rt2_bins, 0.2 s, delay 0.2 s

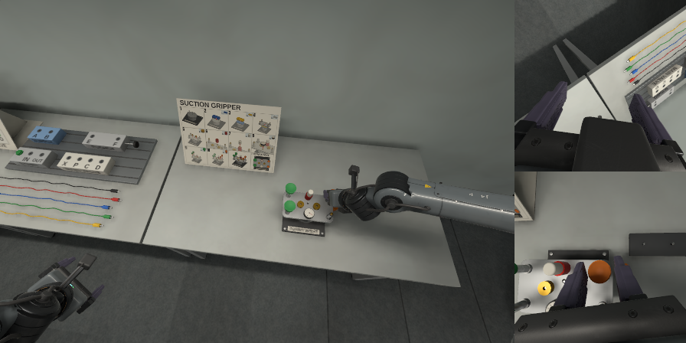R 451 -346 155, 49 -9 -87, -18 -98 0, 40. L 348 423 243, 41 24 -88, 73 49 47, 94. Base. Camera 224 -15 851, 47 -11 -87, -22 -98 0

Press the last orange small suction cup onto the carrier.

0 118 128 144 128 128 130 132 128 128 128 128 128 128 0 128 128 128
